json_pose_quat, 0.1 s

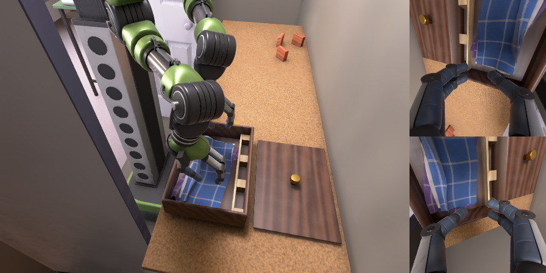R 293 -435 943, 38 1 -93, 93 0 38, 36, tips 0 -27 146, 12 26 146, -12 26 147. L 292 -246 944, 38 0 -93, -93 -1 -38, 35, tips 0 27 146, 12 -26 147, -12 -26 146. Base. Camera 354 -759 1451, -14 66 -74, 98 20 0
{"right": {"position": [0.293, -0.435, 0.943], "rotation": [0.134, 0.692, 0.696, 0.139], "gripper": 0.036, "thumb": [0.000, -0.027, 0.146], "index": [0.012, 0.026, 0.146], "middle": [-0.012, 0.026, 0.147]}, "left": {"position": [0.292, -0.246, 0.944], "rotation": [0.136, -0.696, 0.692, -0.135], "gripper": 0.035, "thumb": [0.000, 0.027, 0.146], "index": [0.012, -0.026, 0.147], "middle": [-0.012, -0.026, 0.146]}, "base": [0.000, 0.000, 0.000]}

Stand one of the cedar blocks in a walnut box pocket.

{"right": {"position": [0.296, -0.435, 0.947], "rotation": [0.137, 0.689, 0.698, 0.142]}, "left": {"position": [0.295, -0.245, 0.947], "rotation": [0.141, -0.696, 0.691, -0.138], "gripper": 0.036, "middle": [-0.012, -0.026, 0.147]}}
